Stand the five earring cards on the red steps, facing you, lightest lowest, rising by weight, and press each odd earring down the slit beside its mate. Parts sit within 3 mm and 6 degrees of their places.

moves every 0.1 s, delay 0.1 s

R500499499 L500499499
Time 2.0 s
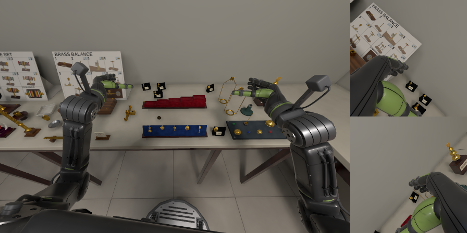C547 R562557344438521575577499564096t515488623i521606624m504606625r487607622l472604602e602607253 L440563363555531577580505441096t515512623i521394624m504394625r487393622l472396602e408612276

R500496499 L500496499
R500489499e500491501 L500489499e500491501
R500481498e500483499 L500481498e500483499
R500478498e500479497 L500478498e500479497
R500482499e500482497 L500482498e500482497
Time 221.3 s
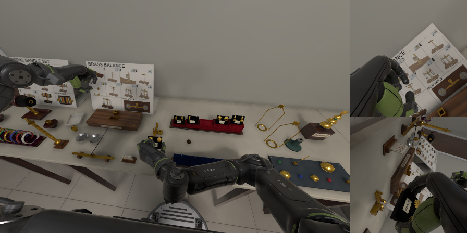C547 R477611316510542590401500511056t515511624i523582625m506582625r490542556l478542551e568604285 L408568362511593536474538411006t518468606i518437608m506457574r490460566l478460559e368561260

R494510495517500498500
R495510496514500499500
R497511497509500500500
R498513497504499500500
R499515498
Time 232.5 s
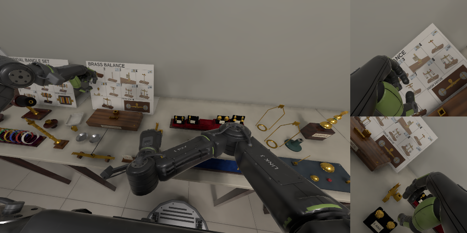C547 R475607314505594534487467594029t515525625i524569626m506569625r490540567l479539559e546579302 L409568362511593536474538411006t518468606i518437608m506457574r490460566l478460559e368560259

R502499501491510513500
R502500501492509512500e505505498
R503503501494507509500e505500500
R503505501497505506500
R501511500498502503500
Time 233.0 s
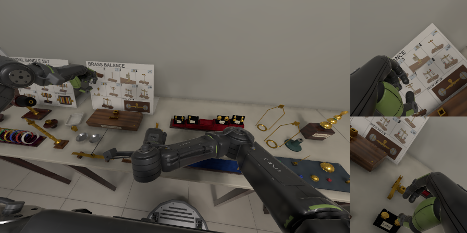C547 R475608315490597521508480598029t515525625i524569626m506569625r490540567l479539559e549583301 L409568362511593536474538411006t518468606i518437608m506457574r490460566l478460559e368561259

R501513499e502504499
R501508499
hold
hold
hold
R501507498501500500500
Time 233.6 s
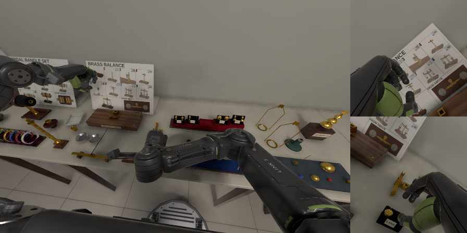C547 R475612315488597520509481598029t515525625i524569626m506569625r490540567l479539559e551584300 L409568362511593536474538411006t518468606i518437608m506457574r490460566l478460559e368560259

R500515497
R500518497
R500518497
R501517498e503512493
R501516498e503518489
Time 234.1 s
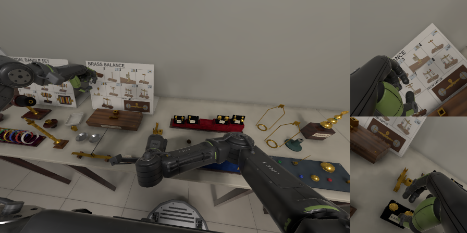C547 R475620314488597520509481598029t515525625i524569626m506569625r490540567l479539559e551588298 L409568362511593536474538411006t518468606i518437608m506457574r490460566l478460559e368560259

R500513499501499501500e502517489
R501511499e502514491
R501506499500500500500
R501502499
hold
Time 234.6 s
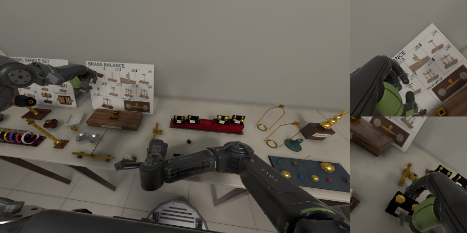C547 R475627314488597521509480598029t515525625i524569626m506569625r490540567l479539559e553595294 L409568362511593536474538411006t518468606i518437608m506457574r490460566l478460559e368560259

hold
Rt500506500i500494500m500495500
hold
Rt500505500i500494500m500495500
Rt500505500i500494500m500495500
Rt500505500i500494500m500495500
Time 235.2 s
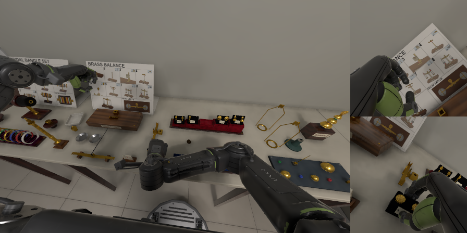C547 R475627314488597520509481598018t515530625i524563626m506564625r490540567l479539559e553595294 L409568362511593536474538411006t518468606i518437608m506457574r490460566l478460559e368560259

Rt500505500i500493500m500495500
Rt500505500i500493500m500495500
Rt500500499i500499499m500495500
Rt500505498i499496498m500499499r500500499
Rt501510497i498495498m500499499r500500498l500500499
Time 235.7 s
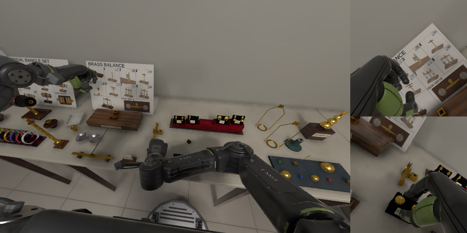C547 R475627314488597521509480598009t515533625i525557627m506557626r490540567l479539559e553595294 L409568362511593536474538411006t518468606i518437608m506457574r490460566l478460559e368560259

Rt501515496i498493498m499497498r500500497l500500497
Rm499495498r500500497
Ri499492497r500500497l501500497
Rt501512496r500500497
Rr500500497l501501498
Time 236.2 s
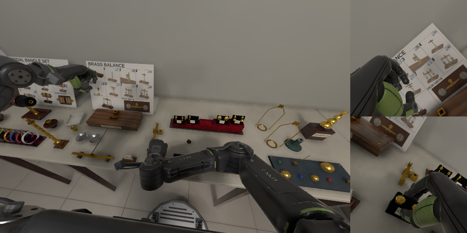C547 R475627314488597520509481598007t515535624i524557626m506558625r490540563l479539556e553595294 L409568362511593536474538411006t518468606i518437608m506457574r490460566l478460559e368560260

Rr500500497l500500498
hold
Rr500501497l500500498
R501498499
R502490500
R503480502r500501499l500501499
